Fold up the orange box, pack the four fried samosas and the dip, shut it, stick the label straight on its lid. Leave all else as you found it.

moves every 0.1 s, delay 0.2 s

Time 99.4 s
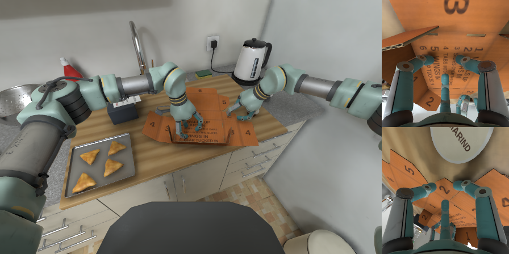C547 R546616381460587529485525404042t500470647i527512647m475514646e607552307 L496618358522598500454511588047t500532647i527481647m474485647e421558324 E500547

R501488497508500510500i499505500 Li506501502
R500486498505500507500i497503500 Lt500503501
R497485499i497498499 Lt500502501i505502502
R494485500500500500500i497495499
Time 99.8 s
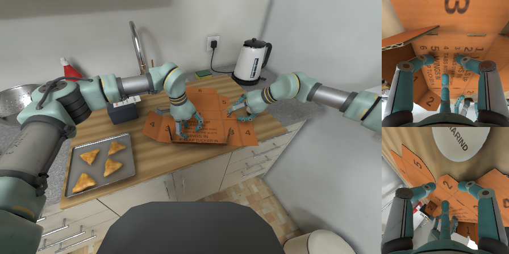C547 R547612380448577537480532407048t500470647i529521648m474515647e614557300 L495618358522598500454511588047t500532647i527482647m474485647e421558324 E500547

R491484502499500498500i498495499 Lt500501501i505503502
R491487502498500497500i499496499 Li505504501
R494492501 Lt500500501i504504501
Li504505501
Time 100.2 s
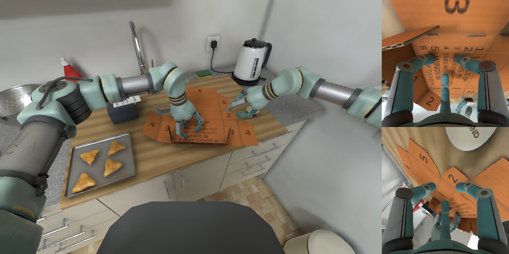C547 R545607381448576538480532407045t500470647i526516647m474515647e615556300 L495618358522598500454511588047t500532647i527482647m474485647e421558324 E500547

Lt500500501i504506501
Lt500499501i504507501
Li503507501
R502503503498499496500 L498503500t500498500i503508501
R508510508494498490500 L498491506499501500500i503508500
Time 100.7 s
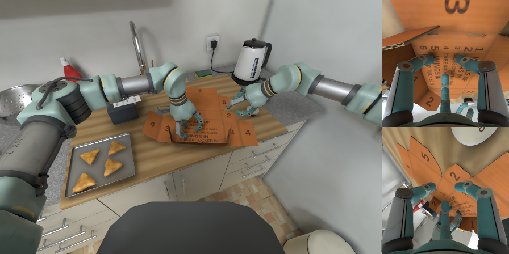C547 R544606381449578537481531407044t500470647i526515646m474515647e614554301 L496618358522598500453511588047t500532647i527482647m474485647e421558324 E500547

R511517511490497486500 L499484520
R509522508489496484500 L500484537500502499500i500502500
R505519502491496486500 L500494544i497497499
R502511499495498491500 L499506539t500500499i496496499
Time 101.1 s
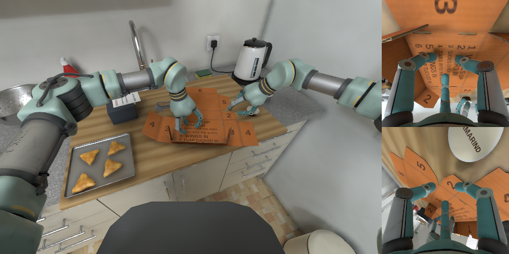C547 R548611383457586529487525404044t500470647i526515646m474515647e610552304 L495615362522598499454511588045t500530647i530490647m474485647e422556323 E500547

L499514526i497496499
R500499498 L499519512501501500500
L499516503
L499511499t500501501
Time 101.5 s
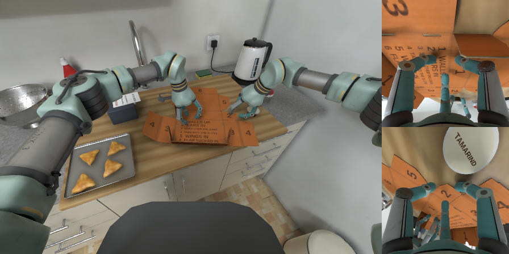C547 R549616383466591522491520402044t500470647i526515646m474515647e603550308 L496617375522597498455512589044t500530646i526486646m474485647e432555325 E500547

Li501500501
Lt500503502
Li502501502
hold
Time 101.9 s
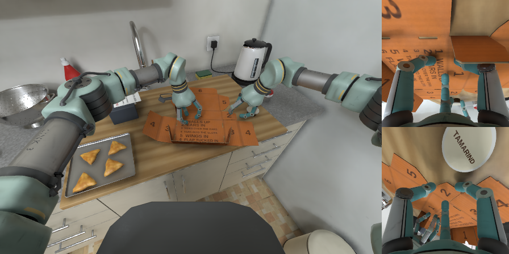C547 R549615384466591522491520402044t500470647i526515646m474515647e603551310 L496618377522598499456510589042t500528645i525484645m474485647e434557326 E500547

R498501500 Lt500505502
R496505500 Lt500505503
R493506501 Lt500506503i503502503
R491504501
R489501501 Lt500507503
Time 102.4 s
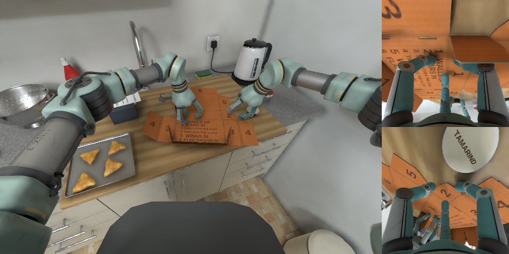C547 R549616384466591522491520402044t500470647i526515646m474515647e603551310 L496618377522598499456510589042t500528646i525484646m474485647e434556326 E500547

R489501500i500501501 Lt500507502i504502502
R490500500500500501500
R493500500501500503500 Lt500507502
R495500500504500506500 Lt500507502i505501502
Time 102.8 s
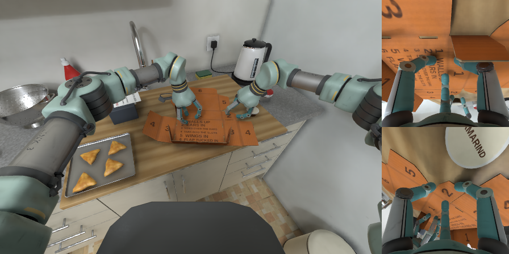C547 R546617385466591522491520402044t500470647i527514646m474515647e601552312 L496618377522598499456510589042t500528647i525485647m474485647e434556327 E500547

R497499499506500510500i496502501
R498496498508499513500i495502501 Lt500507502i505500502
R499494497509500515500i493502500
R499492498509500514500i491502500 Lt500508502i506500502
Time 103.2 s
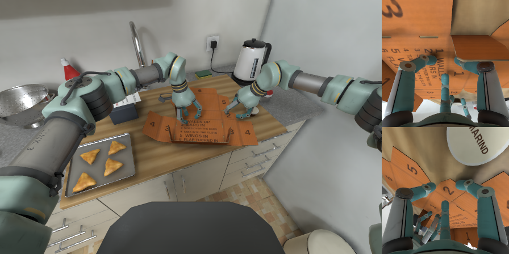C547 R545616385461589526490524403046t500470647i531514647m474515647e603553310 L495618377521598499456510589042t500529647i525486647m474485647e434556327 E500547

R498489498507500512500i490502499
R496486499505500508500i488502498 Li506500502
R494484499i486501498
R490484500500500502500i485500497 Li507499502
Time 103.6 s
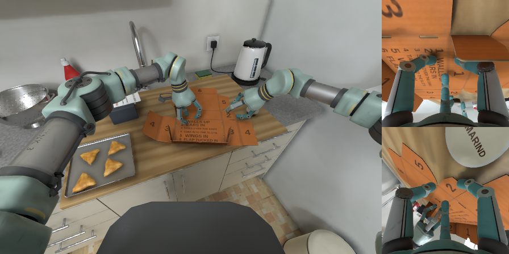C547 R545613384448579534486531406048t500470647i533516648m474515647e611558304 L495618377521598499456511589042t500529646i525486646m474485647e434556326 E500547

R486484501499499500500i485500497 Lt500509502
R486487501498499499500i485501497
Ri488502497
R493499500499500500500i492503499
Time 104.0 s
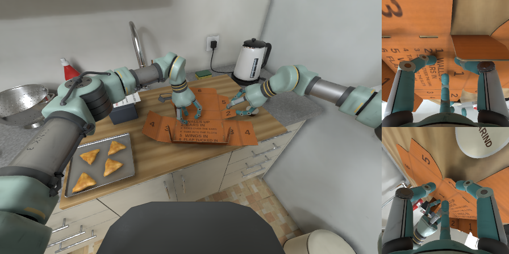C547 R544608384446577535485532407045t500470647i527514647m474515647e611556303 L495618377521598499456510589043t500529646i525486646m474485647e434556327 E500547

Ri498504501 Li507498502
Ri501504501 Lt500509503
Ri502504501 Li508499503
Ri504503501
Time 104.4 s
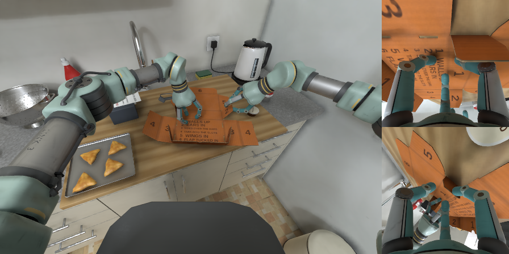C547 R542606384447578534486531406039t500470647i516516644m474515647e610555304 L496618377522598499456511589043t500529646i525485646m474485647e434556326 E500547

Ri505502501
Ri507497501 Li508498503
Ri506496501 Lt500510503i509498503
hold
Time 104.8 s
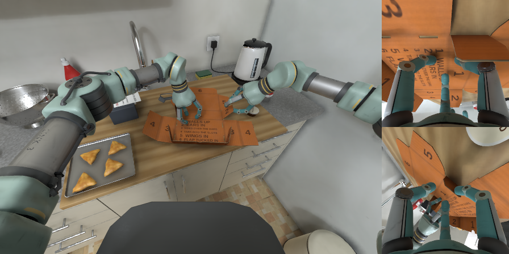C547 R542606384447578534486531406042t500470647i520519646m474515647e611555304 L496618377522598499456510589043t500529646i525486646m474485647e434556326 E500547

hold
hold
R497498501500500499500
R492494502497501496500
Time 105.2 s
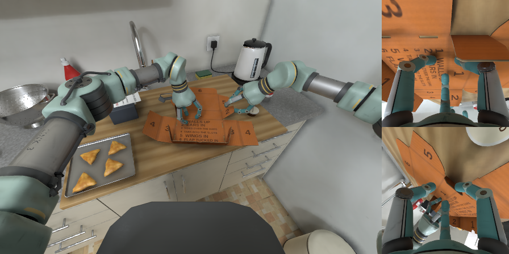C547 R542606384447577534486531406044t500470647i526516647m474515647e611555304 L496618377522598499456510589043t500529646i525486646m474485647e434556326 E500547

R484489503494503492500 Li510497503
R476486504492508488500
R471487505491512487500
R467492506491516488500i500499500e457473525
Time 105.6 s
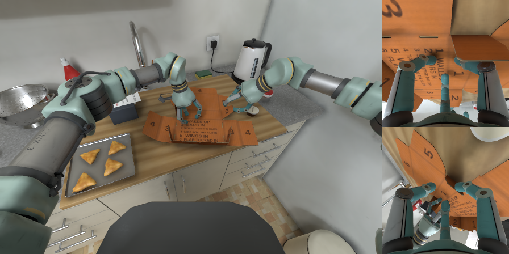C547 R540605384450581532485529405044t500470647i526515647m474515647e607552307 L495618377521598499456510589043t500529646i525486646m474485647e434556326 E500547

R466499506492517490500e454478524
R466508505494518493500 Li511497503
R469516504495517495500
R473520503497516498500
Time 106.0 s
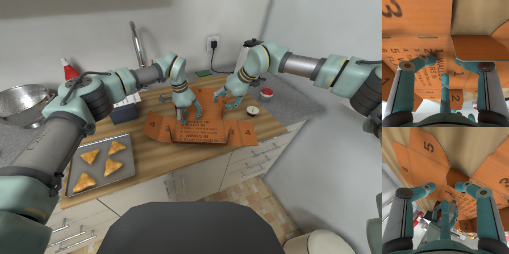C547 R530602386468590530473521406044t500470647i527515647m474515647e594543315 L496618377522598499456510589043t500529646i525485646m474485647e434556326 E500547

R478522503498514499500i499500500
R483522502500510500500i499500499
R487520501
R492515500 Li512496503
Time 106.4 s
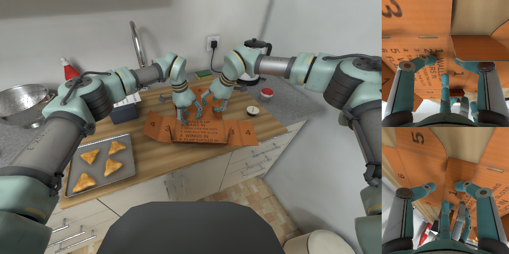C547 R520609388479593531455518413044t500470647i527514647m474515647e582543320 L496618377522598499456510589043t500529646i525485646m474485647e435556326 E500547

R496506500500499500500
R504486499500494500500i500501501
R511464499500487500500 Lt500510503i512496504
R523448496500482501500
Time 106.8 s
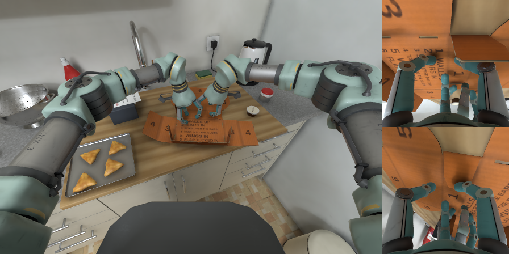C547 R517614388480593532451519415043t500470647i525514646m474515647e579546322 L496618377522598499456510589043t500529646i525485646m474485647e435556326 E500547

R532446490500479501500 Li513496504
R545461480501478501500
R554479472501478501500
R560495467500478501500
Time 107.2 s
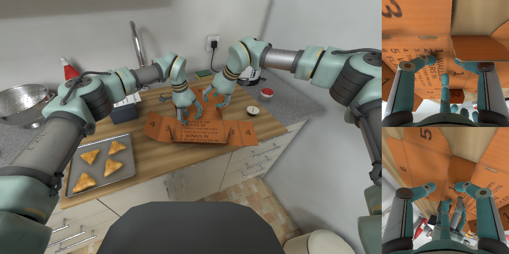C547 R524599386474592527468519407044t500470647i526515647m474515647e586539318 L496618377522598499456511589042t500529646i525485646m474485647e435556326 E500547

R561502465500477501500
R558513465500477501500
R553524467500478501500 Li514496503
R541536473500479500500 Lt500509503i514495503
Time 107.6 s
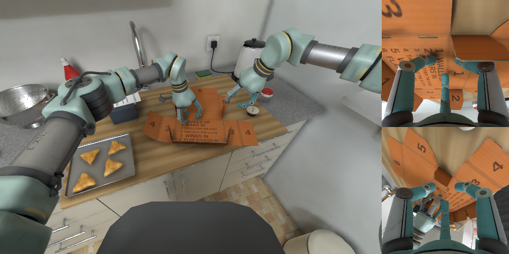C547 R544594375466592520495520402044t500470647i526515647m474515647e606538307 L496618377522598499456511589043t500529646i525485646m474485647e434556326 E500547

R528543479500481500500
R517542486500484500500
R511535490500488500500 Lt500508502
R505521494500492500500
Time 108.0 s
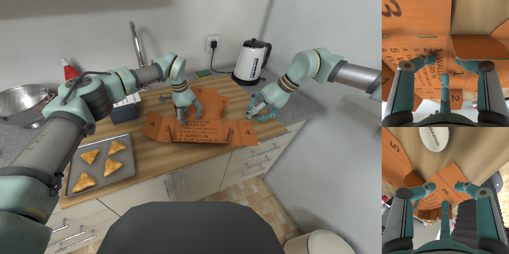C547 R560606364461591511521520404044t500470647i526515647m474515647e617545297 L496618377522598500456510589044t500530647i526485647m474485647e434556327 E500547

Lt500507502
Lt500506501i511497503
R499499500 Lt500505501
hold
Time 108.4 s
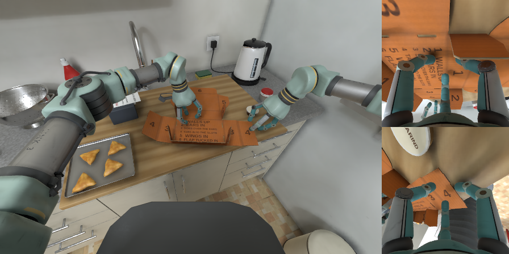C547 R563616361459591506532520407044t500470647i526515647m474515647e619550296 L496618377522598500456510589046t500532647i527484647m474485647e434556326 E500547

Lt500504501
R497502498 Lt500503501
R494505496 Li510497503
R491505496 Lt500502501
R489502498
R487501499i501501500 Lt500501501
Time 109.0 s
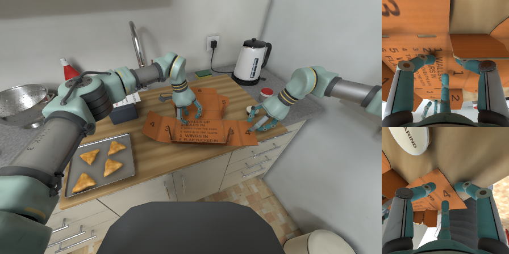C547 R563617361459591506532520407044t500470647i526515647m474515647e619550296 L496618377522598499456510589046t500532647i527484647m474485647e434556326 E500547

R488501500 Li509497503
R491500500500500502500
R495499500501500505500i502501501 Lt500501501i509498503
R498498499501500509500 Lt500500501
